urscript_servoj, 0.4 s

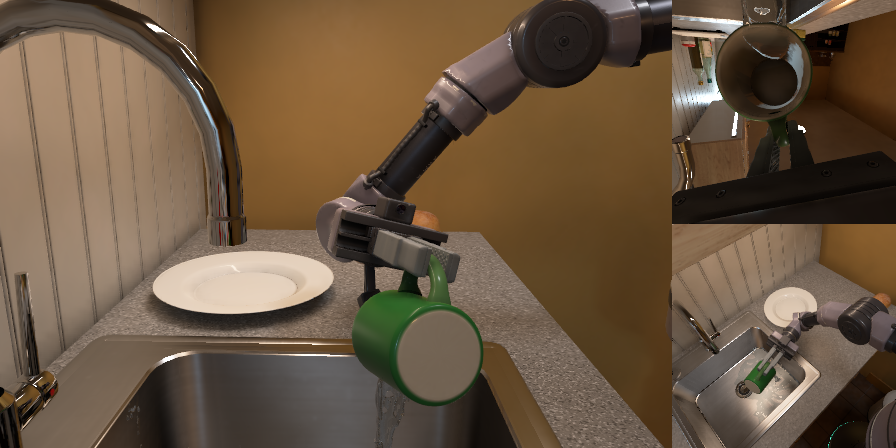R joints -43 91 50 30 136 -28, 225 517 167, -86 50 13, -51 -82 -26, 14. Torso joints 308. Camera -25 857 306, 71 -66 -25, -68 -73 0
servoj([-0.7458, 1.5955, 0.8651, 0.5300, 2.3733, -0.4806])
rq_move(223)
set_torso([0.308])

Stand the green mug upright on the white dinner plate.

servoj([-0.7414, 1.6312, 0.8207, 0.5108, 2.4388, -0.5115])
rq_move(255)
